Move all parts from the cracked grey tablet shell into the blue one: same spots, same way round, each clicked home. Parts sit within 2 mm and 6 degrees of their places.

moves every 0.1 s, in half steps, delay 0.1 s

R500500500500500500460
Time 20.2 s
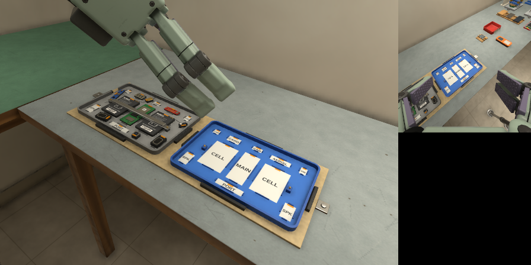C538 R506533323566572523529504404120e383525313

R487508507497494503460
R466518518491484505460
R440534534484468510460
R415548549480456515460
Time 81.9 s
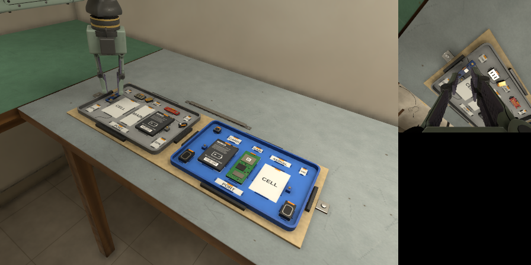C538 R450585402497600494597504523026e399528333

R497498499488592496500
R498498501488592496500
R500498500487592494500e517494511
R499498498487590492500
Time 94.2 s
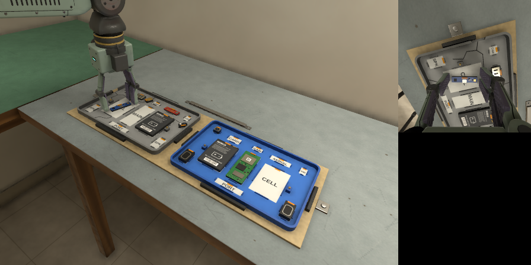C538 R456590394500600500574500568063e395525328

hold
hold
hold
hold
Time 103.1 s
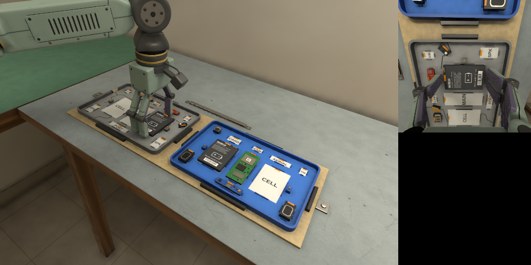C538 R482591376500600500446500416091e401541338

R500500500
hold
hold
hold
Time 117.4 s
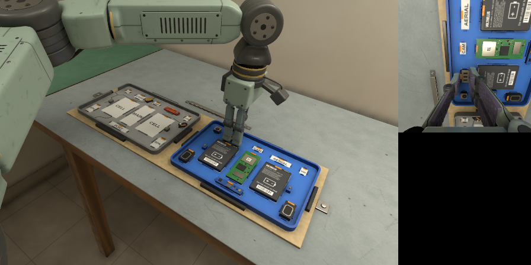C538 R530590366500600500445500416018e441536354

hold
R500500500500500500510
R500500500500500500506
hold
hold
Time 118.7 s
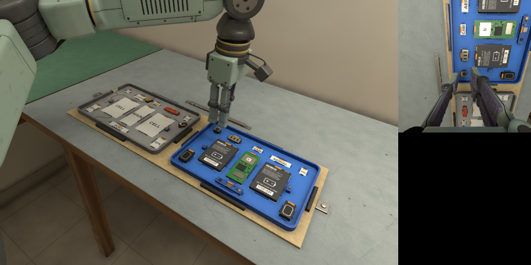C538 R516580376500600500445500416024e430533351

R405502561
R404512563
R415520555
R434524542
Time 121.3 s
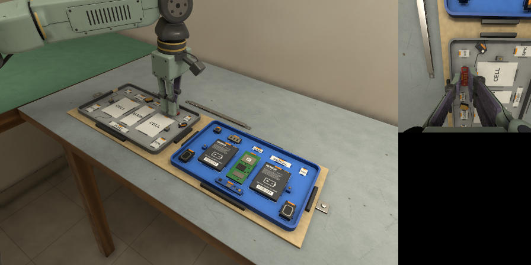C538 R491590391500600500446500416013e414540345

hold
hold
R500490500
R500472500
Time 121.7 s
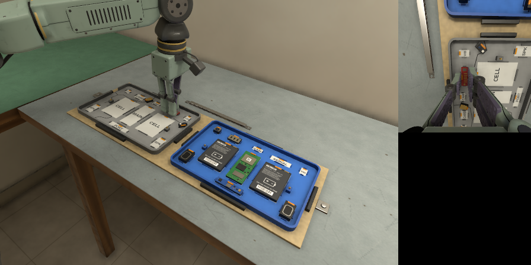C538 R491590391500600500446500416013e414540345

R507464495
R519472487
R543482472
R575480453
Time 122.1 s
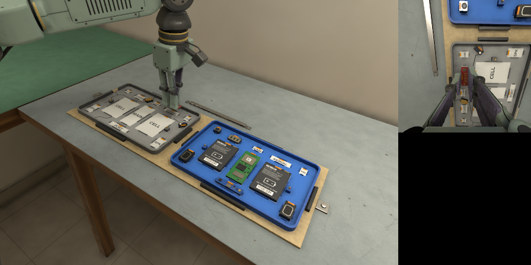C538 R493584390500600500446500416013e415537346

R597480438
R604486434
R603494432
R603498432
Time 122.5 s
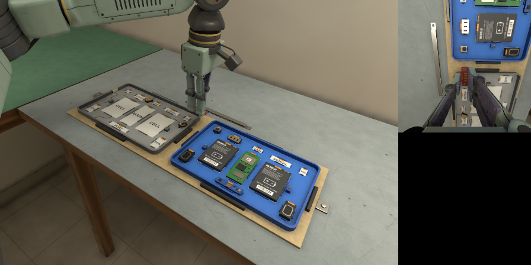C538 R511580379500600500446500416013e427533350

R600502435500502500500
R602506435e588500516
R602512435e591506513
R600518435
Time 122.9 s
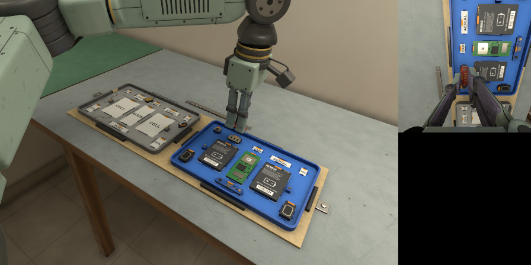C538 R536581362499600500445500416013e450532354

R588520444
R571522454
R543518472
R517510488
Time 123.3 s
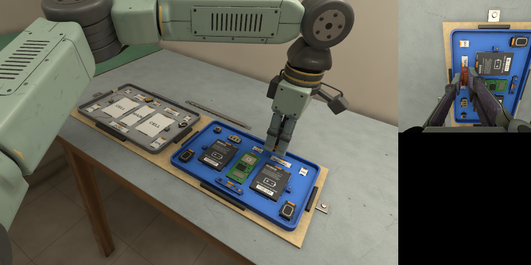C538 R553586351499600500445500416013e464533354

hold
hold
hold
R500504500
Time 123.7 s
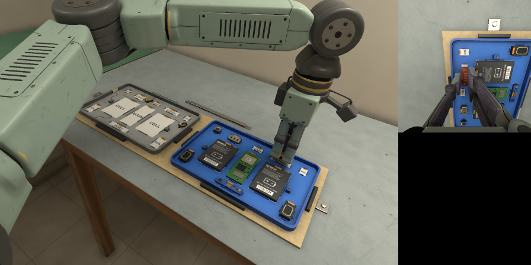C538 R554586351500600500445500416013e464533354

R500510500
R500516500
R501518502
R501520502
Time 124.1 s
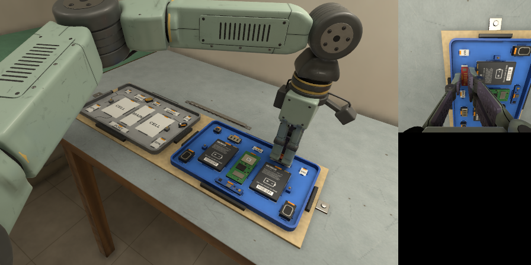C538 R554588351500600500445500416013e464534355

R500520500
R500520500
R500524500
hold
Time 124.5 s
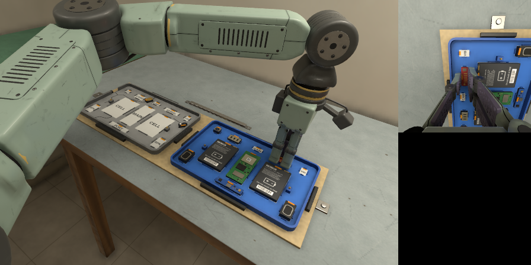C538 R554590351500600500445500416013e464535355

hold
R500512500
R500498500
R500494500
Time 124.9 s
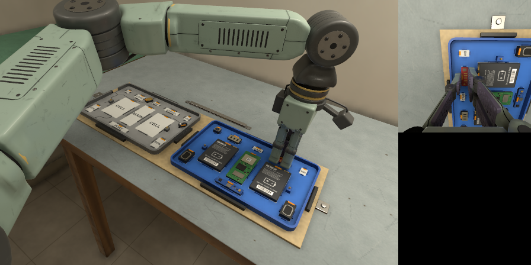C538 R554590351500600500445500416013e464535355

R500492500
hold
hold
hold
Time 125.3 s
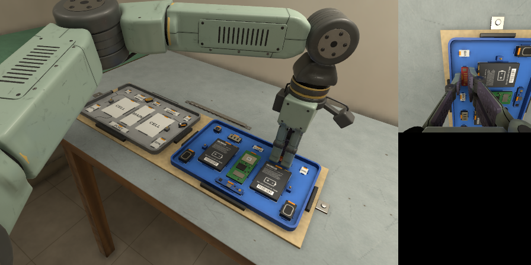C538 R554589351500600500445500416013e464535355

R500500500
R500504500
R500504500
hold
hold
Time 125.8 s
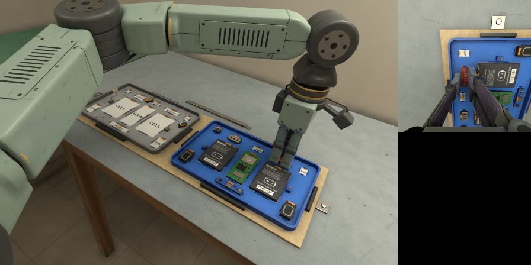C538 R554590351500600500445500416013e464535355

R500500500500500500510
R500500500500500500504
R500490500
R500472500
R492464503500496500500
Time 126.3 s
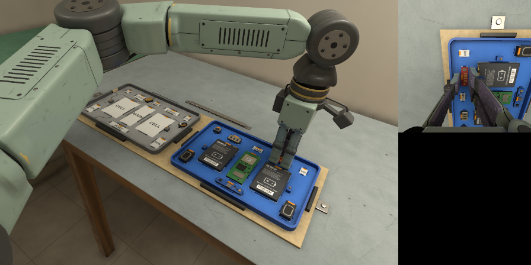C538 R554589351500600500445500416017e464534355

R477470508497492499500
R452476519493480498500
R418474533489464498500
R396474541485454499500
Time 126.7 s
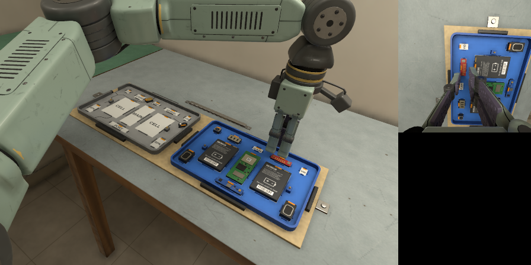C538 R549583353501600498452498412017e459532354

R390480543483454500500
R391490545484454502500
R389496545482452504500
R390502543482452504500
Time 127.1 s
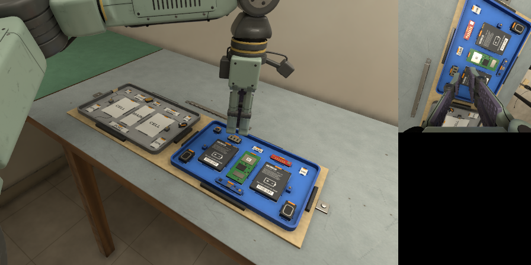C538 R526578362504599487484488402017e436532352

R390510543481452507500
R401516539483458506500
R426520530487470505500
R453518518493482505500
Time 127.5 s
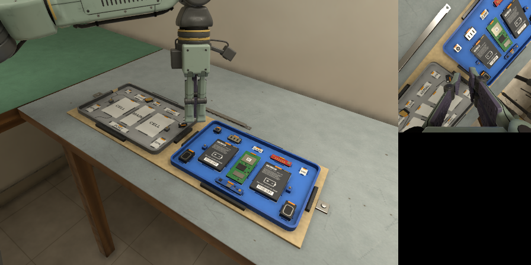C538 R504580371507597476518475405017e418535347

R480508509497492503500
hold
R502500499
hold
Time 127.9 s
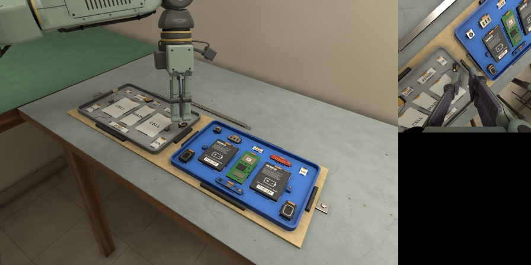C538 R497582373508596473527472408017e415536345

hold
R507504502500500500509
R512508504
R514512504
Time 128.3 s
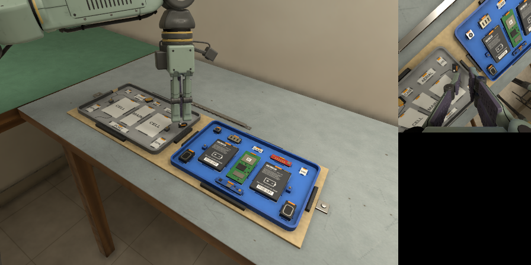C538 R498582373508596473526472408018e415536346

R510512503
R505514502
R503516501
R502516499
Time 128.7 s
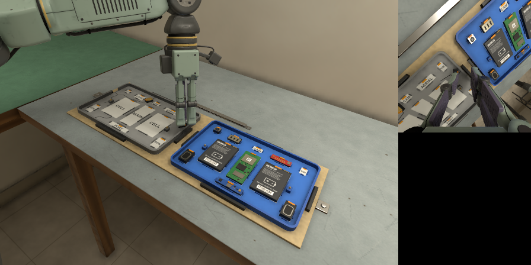C538 R500585374508596473527472408026e417537347

R500514500
R496510506
R491504512
R488504515
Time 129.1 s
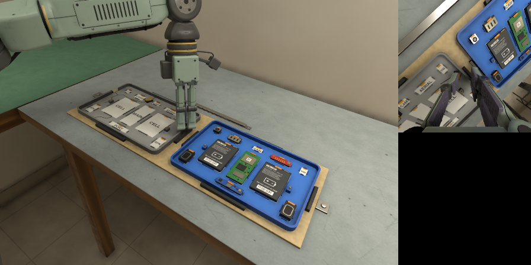C538 R500588375508596473526472408026e417539347

R486504515
R488500515
R490500514
hold
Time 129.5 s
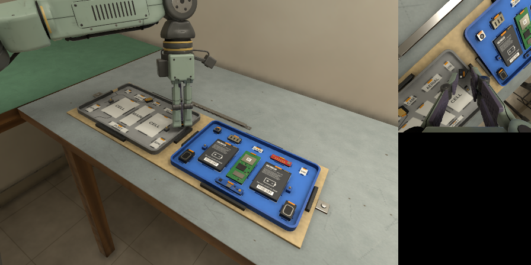C538 R498588377508596473526472408026e416539347

R499498503
R500488500
R500480500
R500484500
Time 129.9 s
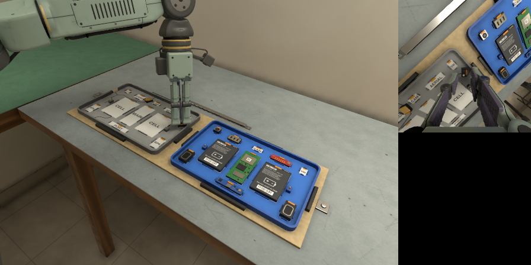C538 R497587379508596473526472408026e416539347

hold
hold
hold
R499496504515500505493
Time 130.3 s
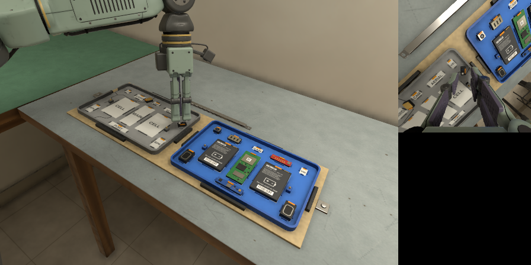C538 R497585379508596473527472408026e416538346

R497494510530500508500
R498498511537500510500
R497504510533500510500e490480491
R498504507521500505500
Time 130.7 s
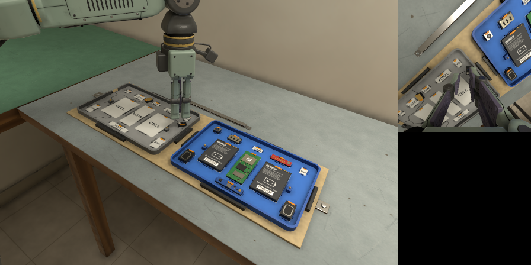C538 R496585380502600494528494404019e415533345

hold
hold
hold
R500498500500482500497
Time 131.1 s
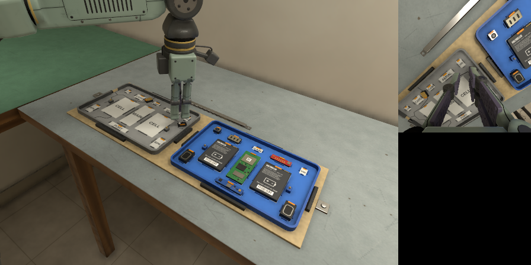C538 R496585381500600500528500404019e414532344

R499498498500460500500
R501498496500434500500
R501498496500416500500
R501498496500410500500
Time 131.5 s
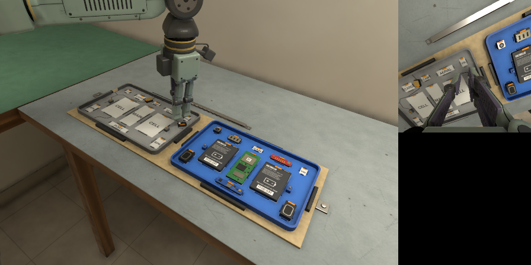C538 R496585380500600500560500420016e414530343

R501496496498410501500
R501498496498408501500
R501498497500406500500
R501500496500406500500
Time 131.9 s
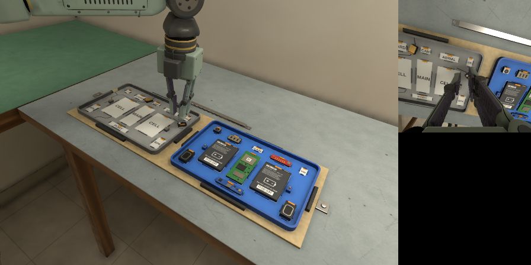C538 R496584380500600500599500483016e415523342

R501500496500406500500
R501500496500406500500e498504501
R501500497500406500500e497512503
R501502497500406500500
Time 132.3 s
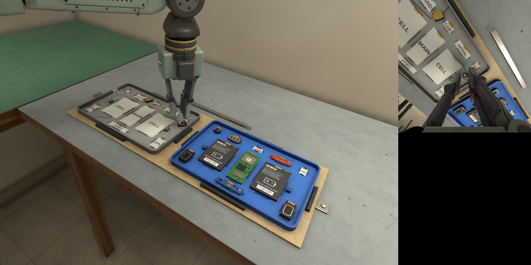C538 R497584379500600500591500542016e415521341

R501500496500406500500e499498498
R502500495500406500500e496510501
R501502496500406500500
R501502496500406500500
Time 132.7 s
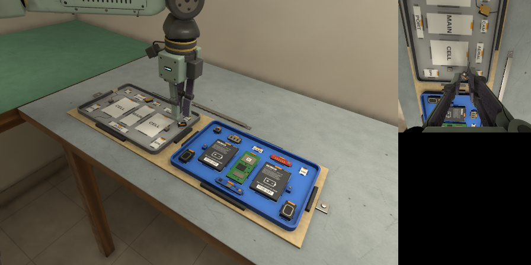C538 R497585378500600500543500590016e414522341

R501502496500410500500
R501504497500424500500
R501502497500446500500e511462488
R501500497500472500500e508464487
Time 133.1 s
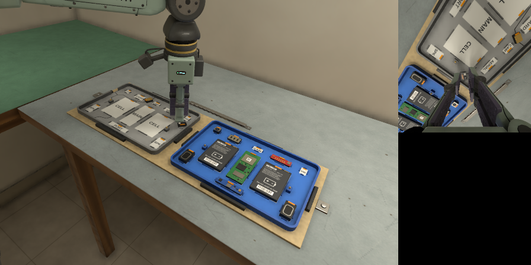C538 R497585377500600500485500599016e415517339

R500500500
hold
hold
R499500498500496500500e509470488
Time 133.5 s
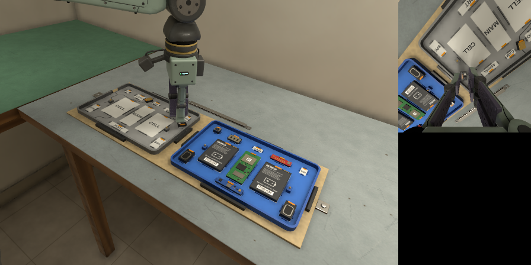C538 R497585377500600500477500597016e416512338

R499502498500490500500e520444478
R499502498500490500500e522446478
R498504501500492500500e516466484
R498510501e508484493
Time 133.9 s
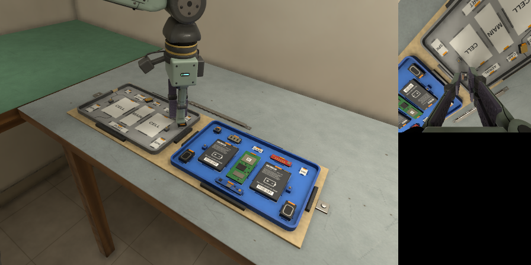C538 R497586377500600500471500596016e420504335

R498516501e504494499
R500518500e503500501
R500516500e503502503
Re501500502
